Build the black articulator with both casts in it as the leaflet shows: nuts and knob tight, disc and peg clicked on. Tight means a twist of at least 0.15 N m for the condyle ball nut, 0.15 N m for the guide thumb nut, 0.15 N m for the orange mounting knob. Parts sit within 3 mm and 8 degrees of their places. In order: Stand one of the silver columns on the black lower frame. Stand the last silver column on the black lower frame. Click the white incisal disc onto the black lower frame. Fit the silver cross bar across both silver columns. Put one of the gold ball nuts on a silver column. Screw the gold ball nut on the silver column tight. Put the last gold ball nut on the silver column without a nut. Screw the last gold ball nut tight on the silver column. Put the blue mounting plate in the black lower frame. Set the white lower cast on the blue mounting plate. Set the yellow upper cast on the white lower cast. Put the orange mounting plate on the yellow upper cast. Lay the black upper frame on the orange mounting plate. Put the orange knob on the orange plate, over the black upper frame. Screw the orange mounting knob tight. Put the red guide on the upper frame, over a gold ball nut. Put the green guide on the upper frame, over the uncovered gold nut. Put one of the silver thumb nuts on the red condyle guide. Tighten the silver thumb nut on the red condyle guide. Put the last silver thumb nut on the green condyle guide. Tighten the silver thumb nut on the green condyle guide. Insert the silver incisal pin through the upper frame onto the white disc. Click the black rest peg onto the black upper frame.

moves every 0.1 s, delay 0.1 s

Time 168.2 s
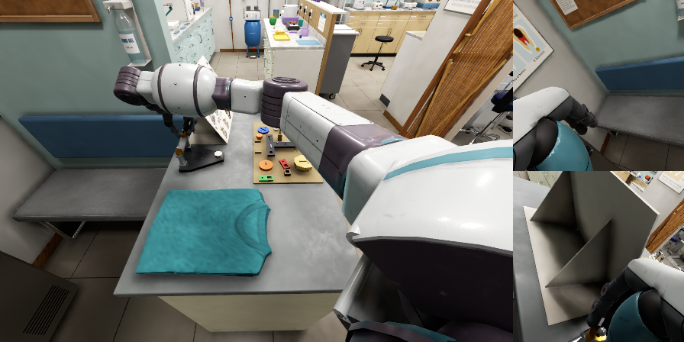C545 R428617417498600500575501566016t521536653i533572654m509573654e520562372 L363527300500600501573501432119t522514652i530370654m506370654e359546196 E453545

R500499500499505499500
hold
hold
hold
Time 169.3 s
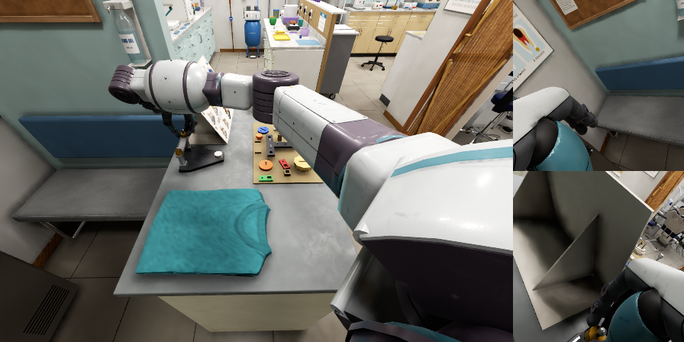C546 R428617417500600500583500556016t521536653i534572654m509573654e515559371 L363527300500600501573501432119t522514652i530370654m506370654e359546196 E453545

R499498498t500499500i499500500m501500500
R499497498i499501500m500501500e500491501
R499497498t500499500e499489501
R499496499500499500500i500501500m500501500e500488501
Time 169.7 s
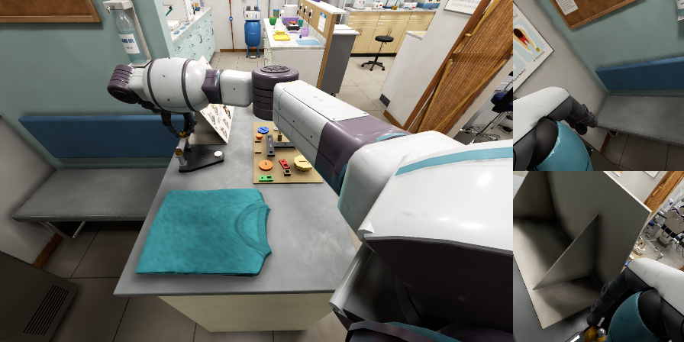C545 R428617416500600500582500557020t521534653i533574655m509575655e515555372 L363527300500600501573501432119t522514652i530370654m506370654e359546196 E453545

R499497499500492500500t500498500i500502500m500502500e506487503
R500500499500484500500t500495500i500507500m500508500
R501500500500474500500i500510500m500511500
R501499500500466500500t500498500i500509500m500507500e535490509
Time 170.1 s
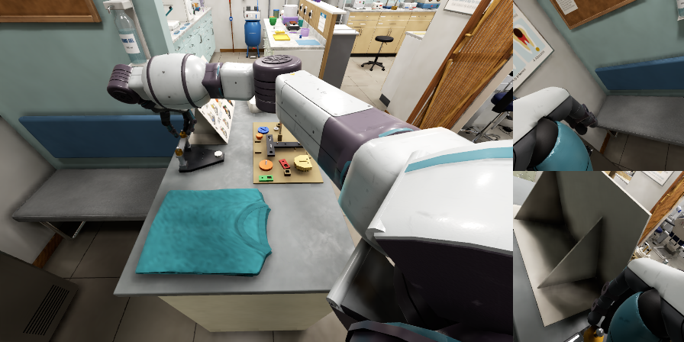C545 R427616416500600500576499565025t521532653i533577655m509578655e518551373 L363527300500600501573500432119t522514652i530370654m506370654e359546197 E453545

R501500500500455500500i500504500
R502500500499447501500t500501500
R503500500499443501500i500499500
R503499501500443501500
